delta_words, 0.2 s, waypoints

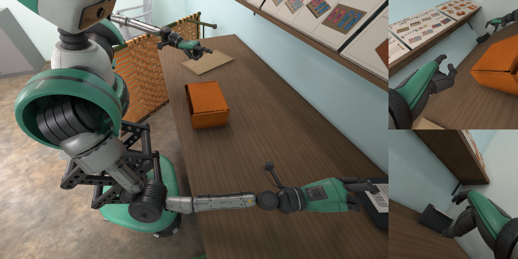R 394 478 176, 89 45 -2, 45 -89 -1, 82, tips 15 -2 124, 24 95 125, 6 95 125, -10 40 66, -21 40 59. L 9 437 837, 50 83 -26, -74 56 38, 0, tips 38 -83 86, 27 -143 97, 5 -41 64, -10 -38 58, -21 -37 55. Base. Camera 1369, -3 75 66, 100 4 0

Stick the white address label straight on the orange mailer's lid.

R right 24 down 9 near 2 close 22t500513500i500487500m500488500l500500500 L right 1t500500500i500500500m500500500r500499500l500500500 B500500500
